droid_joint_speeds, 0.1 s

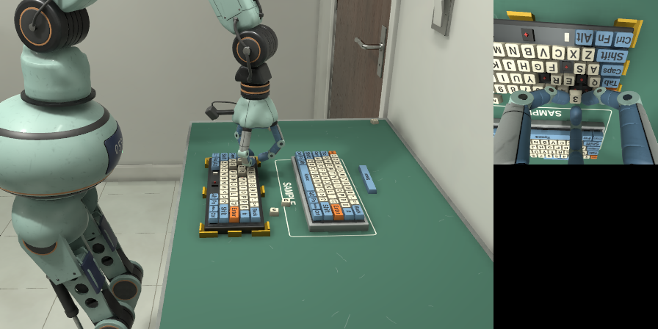R joints 21 35 111 3 29 -87, 431 -165 46, 0 0 -100, 45 89 0, 17, tips 0 -18 133, 14 9 133, -12 7 132. Torso joints 318. Base. Camera 380 -1203 540, 3 90 -43, 100 -3 0

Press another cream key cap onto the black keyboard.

[0.01, 0.07, 0.01, 0.01, -0.07, -0.12, 0.90, 0.000, 0.000, 0.000, 0.000, 0.000, 0.000, 0.000, 0.000, 0.000, 0.000, 0.000, 0.000, 0.00]
